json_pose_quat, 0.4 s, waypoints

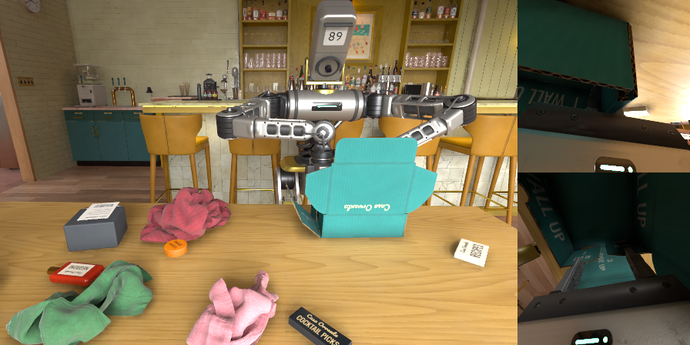R 424 -95 84, 1 0 -100, 100 1 1, 75. L 440 129 25, 50 -1 -87, 3 100 0, 9. Base. Camera 1191 -315 402, -96 5 -28, 5 100 0
{"right": {"position": [0.424, -0.095, 0.084], "rotation": [0.002, 0.702, 0.712, 0.004], "gripper": 0.075}, "left": {"position": [0.440, 0.129, 0.025], "rotation": [0.259, 0.013, 0.966, -0.004], "gripper": 0.009}, "base": [0.000, 0.000, 0.000]}

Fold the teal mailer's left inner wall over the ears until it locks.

{"right": {"position": [0.423, -0.097, 0.070], "rotation": [-0.001, 0.702, 0.712, 0.000], "gripper": 0.076}, "left": {"position": [0.441, 0.129, 0.024], "rotation": [0.262, 0.016, 0.965, -0.003], "gripper": 0.017}}
